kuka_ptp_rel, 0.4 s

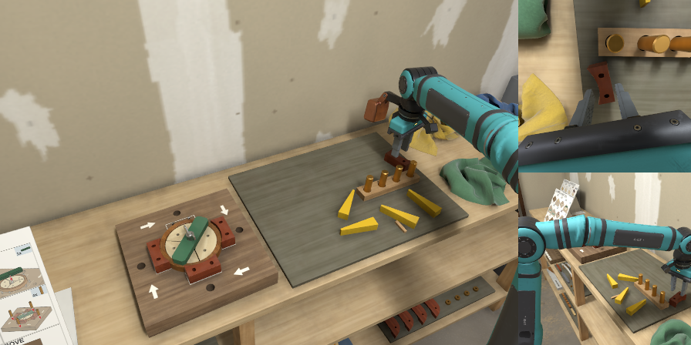R joints -1 5 97 0 78 -30, 706 13 931, 0 0 -100, -52 85 0, 35. Camera -212 538 1710, 74 -8 -67, -11 -99 -1

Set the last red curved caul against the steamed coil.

PTP_REL {A1 0.01, A2 0.27, A3 1.77, A4 0.00, A5 -2.04, A6 -0.01}
